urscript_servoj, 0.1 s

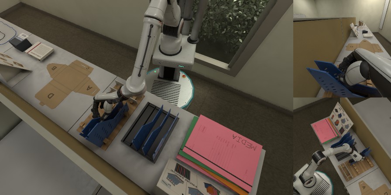R joints 9 29 104 -93 52 159, 726 -266 167, 63 -21 -75, -30 -95 2, 0, tips 21 56 176, 34 76 177, 9 76 178, -14 57 87, -30 57 78. Torso joints 464. Base. Camera 929 84 874, -47 -17 -86, -25 97 -5
servoj([0.1501, 0.5028, 1.8107, -1.6163, 0.9064, 2.7701])
rq_move(255)
set_thumb([0.021, 0.056, 0.176])
set_index([0.034, 0.076, 0.177])
set_middle([0.009, 0.076, 0.178])
set_ring([-0.014, 0.057, 0.087])
set_little([-0.030, 0.057, 0.078])
set_torso([0.464])
set_base([0.000, 0.000, 0.0000])

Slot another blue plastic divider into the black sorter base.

servoj([0.1507, 0.4929, 1.8113, -1.6076, 0.9075, 2.7580])
set_thumb([0.023, 0.069, 0.172])
set_index([0.033, 0.072, 0.176])
set_middle([0.009, 0.068, 0.174])
set_ring([-0.015, 0.058, 0.083])
set_little([-0.030, 0.057, 0.075])
